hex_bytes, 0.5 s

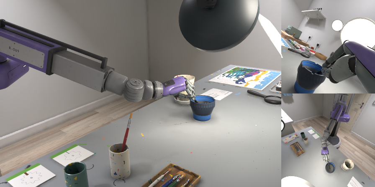R 174 351 948, 67 68 30, 71 -71 2, 0, tips 16 40 122, 22 51 120, 4 54 124, -13 48 120, -28 50 106. Camera 463, -1 33 94, 100 4 0

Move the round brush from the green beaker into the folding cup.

8087FB7FE800800800B857F97298117FD8DB8278028D180C8028D97FD8068C2810
